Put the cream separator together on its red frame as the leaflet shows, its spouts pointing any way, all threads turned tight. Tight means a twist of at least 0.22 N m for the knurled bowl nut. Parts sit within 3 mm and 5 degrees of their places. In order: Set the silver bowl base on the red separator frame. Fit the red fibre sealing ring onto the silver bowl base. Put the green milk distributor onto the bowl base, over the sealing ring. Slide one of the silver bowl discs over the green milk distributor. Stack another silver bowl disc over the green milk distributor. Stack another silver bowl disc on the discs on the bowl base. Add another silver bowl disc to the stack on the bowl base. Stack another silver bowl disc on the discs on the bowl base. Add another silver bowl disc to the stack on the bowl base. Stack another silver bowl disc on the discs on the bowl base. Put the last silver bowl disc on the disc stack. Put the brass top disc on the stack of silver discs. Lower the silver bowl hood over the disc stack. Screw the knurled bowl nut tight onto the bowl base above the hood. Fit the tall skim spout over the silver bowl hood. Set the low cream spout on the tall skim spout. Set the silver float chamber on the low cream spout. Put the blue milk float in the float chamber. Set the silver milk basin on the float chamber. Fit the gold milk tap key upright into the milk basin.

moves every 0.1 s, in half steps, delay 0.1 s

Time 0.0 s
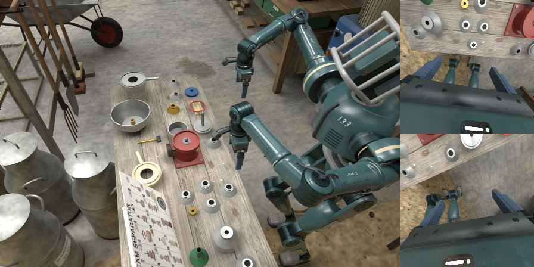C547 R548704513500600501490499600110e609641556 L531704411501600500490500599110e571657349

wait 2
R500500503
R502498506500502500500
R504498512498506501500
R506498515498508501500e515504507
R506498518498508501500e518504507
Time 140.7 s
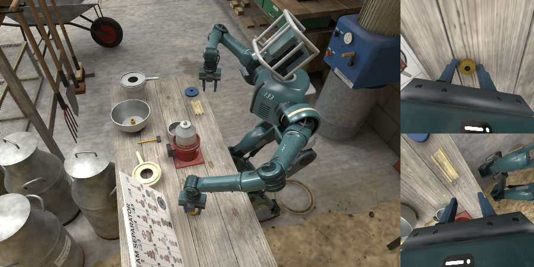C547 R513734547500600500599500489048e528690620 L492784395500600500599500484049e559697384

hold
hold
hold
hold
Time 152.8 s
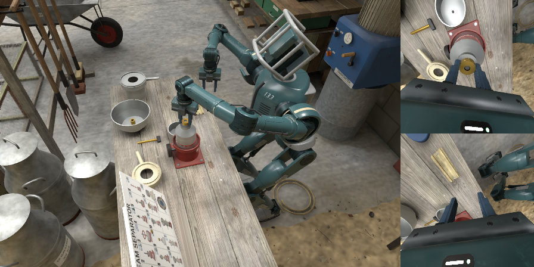C547 R513734547500600500599500489048e528690620 L483727477500600500588500452034e536672423

L500500500498552501500
L500500500498538501500
L500500500500536500500
L502500499500536500500
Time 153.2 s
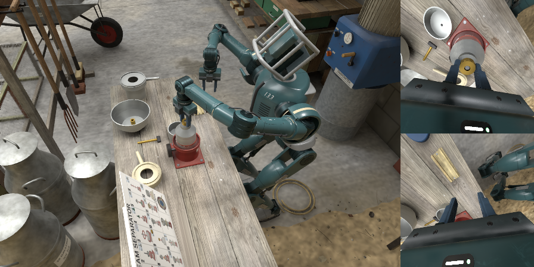C547 R513734547500600500599500489048e528690620 L483727477500600500565500424034e535673423

L502500499500540500500
L502500499499564498500
L500500500497592500500
L502500499497604500500
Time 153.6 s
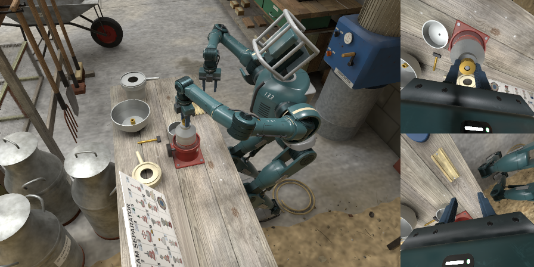C547 R513734547500600500599500489048e528690620 L483727477500600501534500406033e535675422

L502500499497606500500e497508500
L500500497497608500500
L500500497497608500500
L500500497497608500500
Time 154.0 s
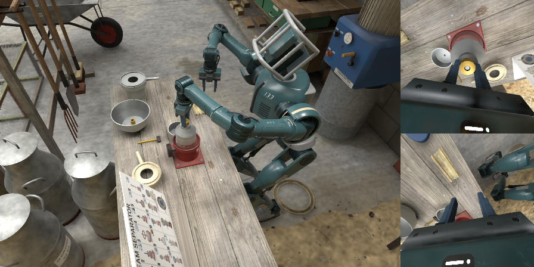C547 R513734547500600500599500489048e528690620 L483727477500600500449501414033e534678422

L500500497497608500500
L500500497498608501500
L500500497498602501500
L500500497498578501500
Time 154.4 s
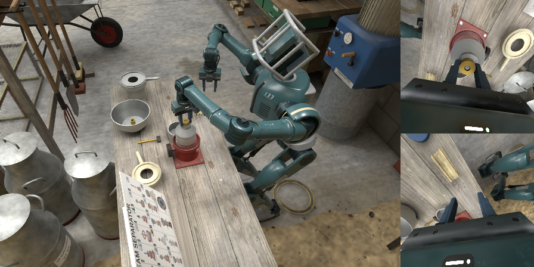C547 R513734547500600500599500489048e528690620 L483727477500600501403501476033e533682421

L499500498497552502500
L499500498497538502500
L499500498498536501500
L498500497498536501500
